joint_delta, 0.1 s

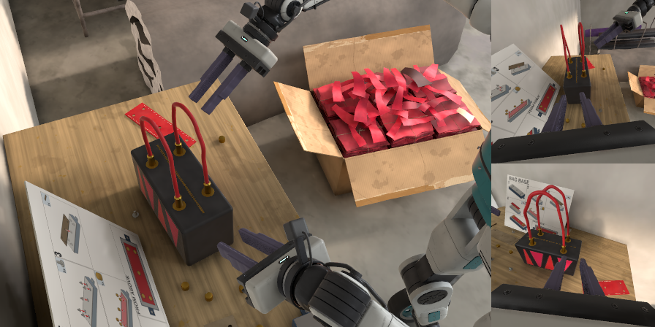R joints 89 69 -93 93 -83 31 -9, 648 -314 194, 72 40 -57, 49 -87 0, 33. L joints 57 27 -41 84 -102 63 -26, 632 32 194, 40 -73 -55, -88 -48 0, 33. Torso joints 389. Base. Camera 695 491 959, -11 -63 -77, -99 17 0

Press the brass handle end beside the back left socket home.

done
